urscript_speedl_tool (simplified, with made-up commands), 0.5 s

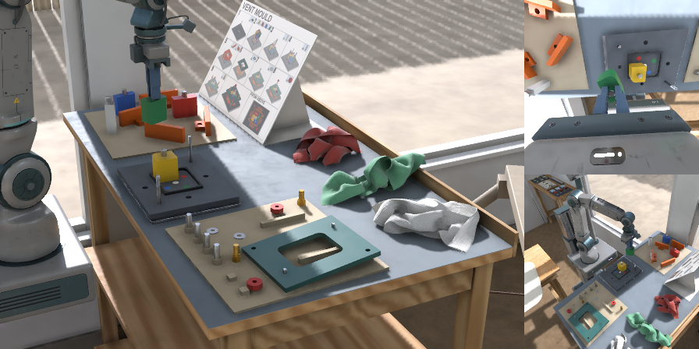R -243 628 1761, 0 100 1, 43 1 -90, 12. Base. Camera 1674, 0 43 90, 100 0 0

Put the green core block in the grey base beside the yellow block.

speedl(in_tool([0.025, 0.217, 0.010, -0.01, 0.00, 0.56]), a=5)
rq_move(255)
set_base([0.000, 0.000, 0.000])
